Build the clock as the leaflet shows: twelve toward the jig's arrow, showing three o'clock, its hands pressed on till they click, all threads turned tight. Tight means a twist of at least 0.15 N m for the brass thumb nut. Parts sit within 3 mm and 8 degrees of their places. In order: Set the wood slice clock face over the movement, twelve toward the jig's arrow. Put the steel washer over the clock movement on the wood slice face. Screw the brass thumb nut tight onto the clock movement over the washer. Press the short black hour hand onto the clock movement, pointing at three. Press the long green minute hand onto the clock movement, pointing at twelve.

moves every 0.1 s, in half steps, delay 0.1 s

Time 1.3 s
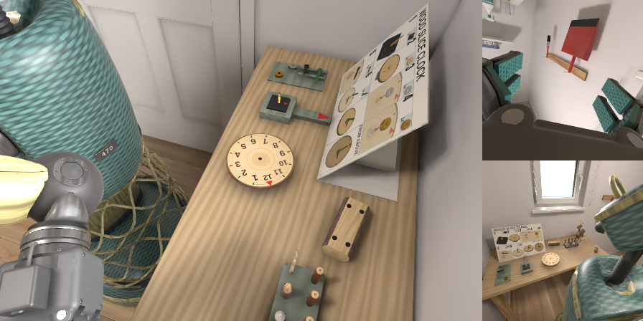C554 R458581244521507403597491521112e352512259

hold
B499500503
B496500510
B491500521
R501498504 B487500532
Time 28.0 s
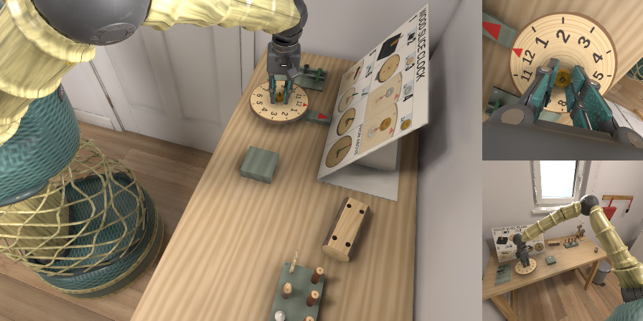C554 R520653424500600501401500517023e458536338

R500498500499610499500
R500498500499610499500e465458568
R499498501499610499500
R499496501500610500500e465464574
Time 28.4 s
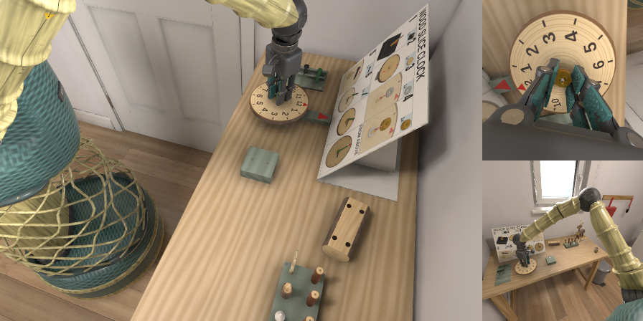C554 R520653424500600500445500584023e452527351

R500496500500610500500
R500496500499608499500
R500498500499606499500
R500498500499604499500e483490538
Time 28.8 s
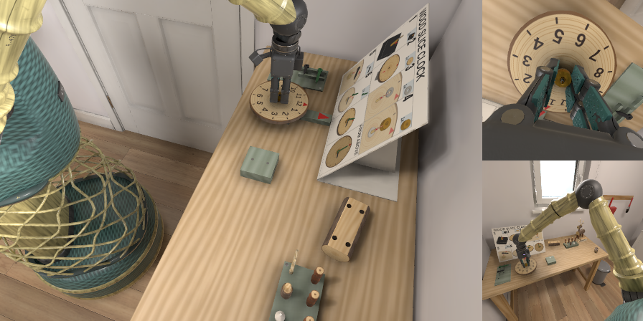C554 R520653424500600500524500597023e444521366

R500498500500604500500e495498510
R500498500500604500511e500500500
R500498500500574500500e501500499
R499498501500532500500
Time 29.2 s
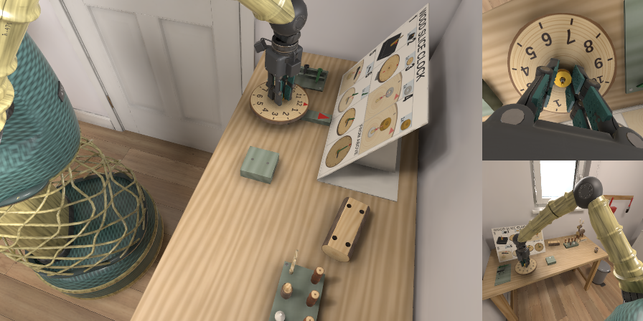C554 R520653423500600500585500552024e442519371

hold
hold
R500500500500468500500
R500500500500426500500
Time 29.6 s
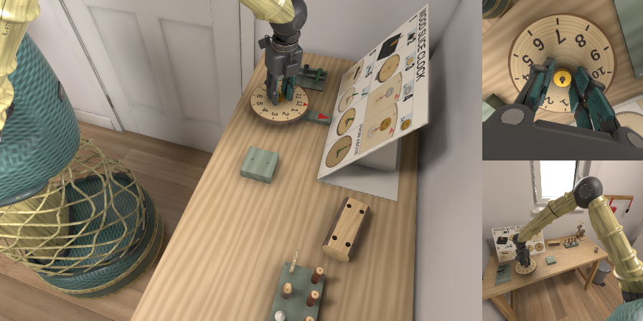C554 R520653424500600500592500539034e442519371

R501502499500402500500
R500502500500396500500e532528432
R499500501500396500500
R499498501500394500500
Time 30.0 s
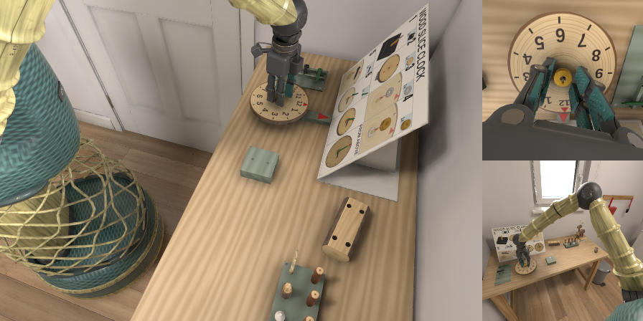C554 R520653423500600500558500582034e448524358

R499500499500394500500e530536439
R500502500500396500500
R500500503500398500500
R500500500500396500500e527542447
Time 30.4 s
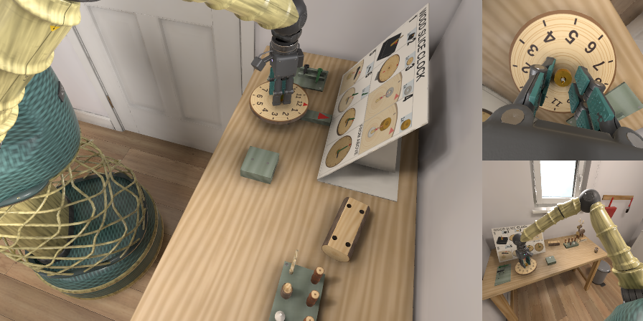C554 R520653424500600500474500596034e455531345

R500500497500396500500
R499500501499396501500
R499500501499394501500e524542461
R500502500501394501500
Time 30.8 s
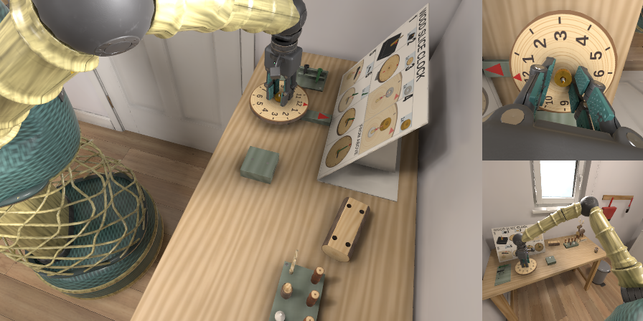C554 R520653424501600500413501550034e461541334

R499502501501396501500
R499500501500396500500e517540471
R500500503500394500500
R499500501500396500500
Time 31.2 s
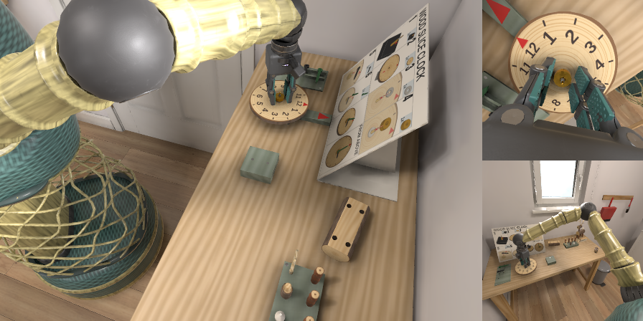C554 R520653424500600500404500474034e465550326

R500500500500396500500
R500500500500396500500e512532483
R499500501499394501500
R499500501499396501500
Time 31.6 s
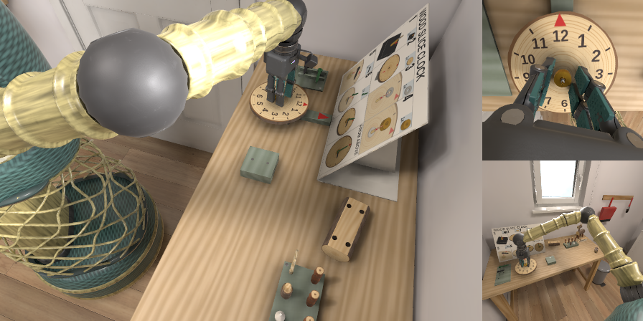C554 R520653424500600501451501413034e468558321

R500500500500396500500
R500500500500396500500
R499500501500426500500
R499500501500468500500
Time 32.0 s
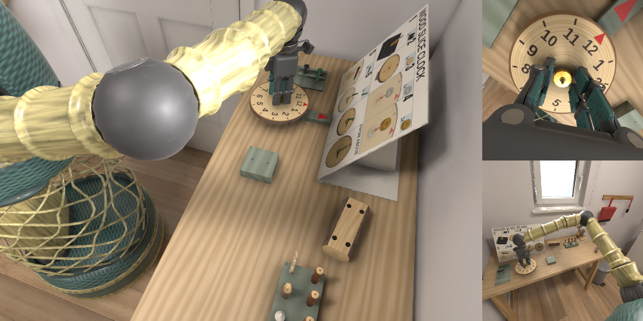C554 R520653424500600500526500404034e470565318

hold
R500500500500500500466
hold
hold
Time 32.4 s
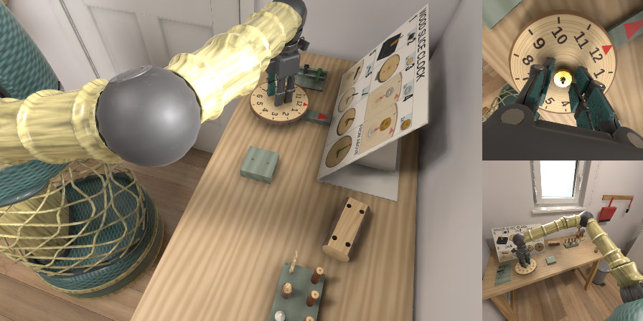C554 R520653424500600500540500408033e471566317

hold
R499500501500502500500
R499500501500532500500
R499500501500574500500
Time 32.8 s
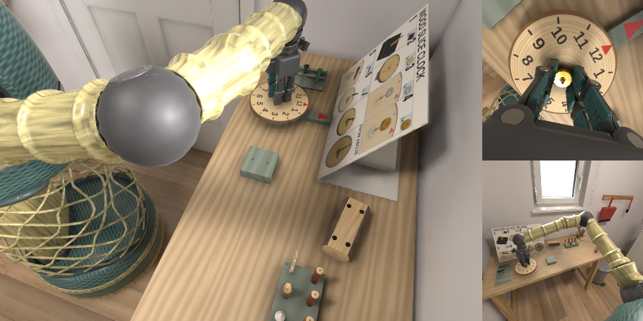C554 R520653424500600500539500408024e471566317

R500500500500598500500e490466515
R500498500500604500500
R500498500500606500500
R500498500500604500500
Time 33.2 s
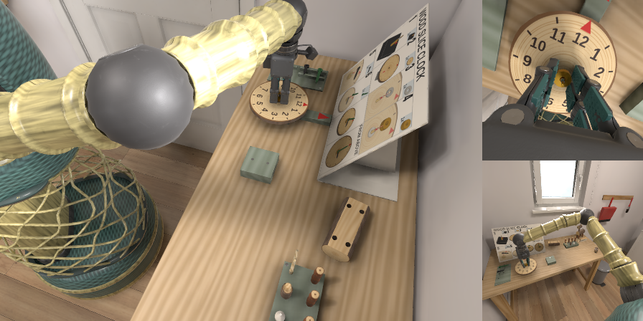C554 R520653424500600500476500403024e469560320

R500498500500604500500
R500498500499604499500
R500498500499604499500e483458529
R500498500500606500500
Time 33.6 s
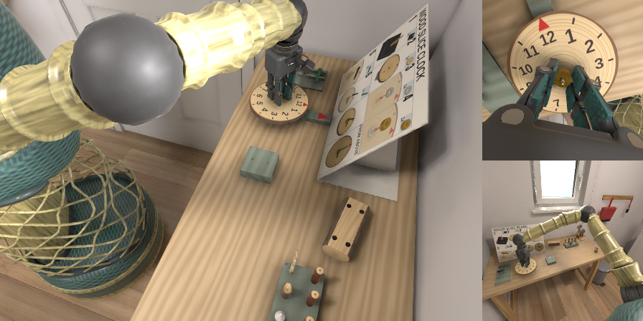C554 R520653424500600500415500448024e466553324

R500498500500606500500
R500498500499606499500
R500498500499606499500e477452540
R500498500499606499500
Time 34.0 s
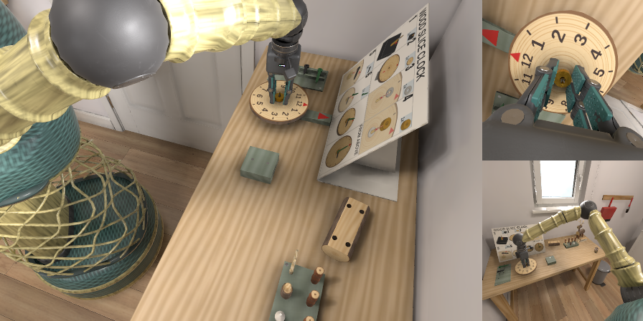C554 R520653424500600500403500524024e463545330

R499498501499604499500
R499498501500604500500e474456549
R500498500500604500500
R500498500499606499500
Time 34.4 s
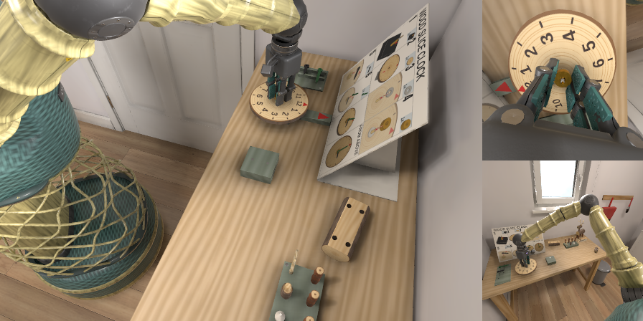C554 R520653424500600501448499586024e458535339

R500498500499606499500
R500496500499604499500e468460565
R500496500499604499500
R499496501499606499500e465466574
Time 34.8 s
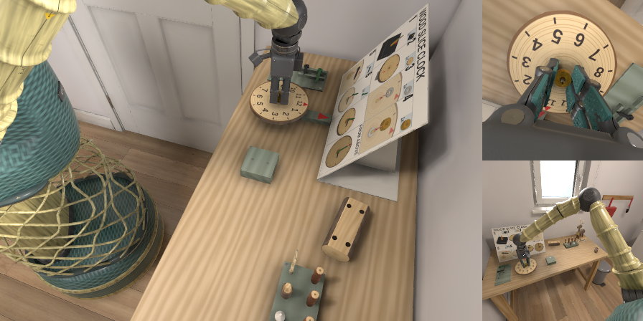C554 R520653424500600500524500597024e452527351

R499498501500606500500
R500498500500604500500e466474572
R500496500500572500500
R500496500499530499500
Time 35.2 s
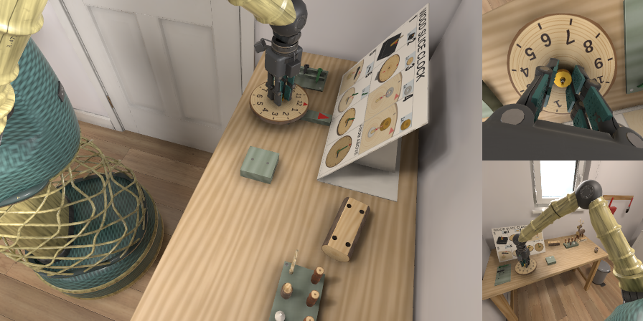C554 R520653424500600501586500551024e445521366

hold
R500498500500500500500
R499498501500500500510
hold
